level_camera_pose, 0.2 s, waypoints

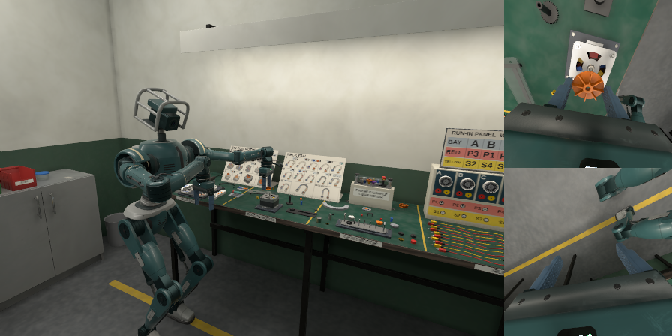R -224 485 1235, 1 100 -1, -74 2 67, 100. L 96 483 1541, 2 100 -1, -46 0 -89, 57. Base. Camera 611, 0 23 97, 100 -2 0
R444621559501600499426502567100 L524621635502600499454500411057 B500500500

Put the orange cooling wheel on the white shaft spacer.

L528624633502600500453501412046
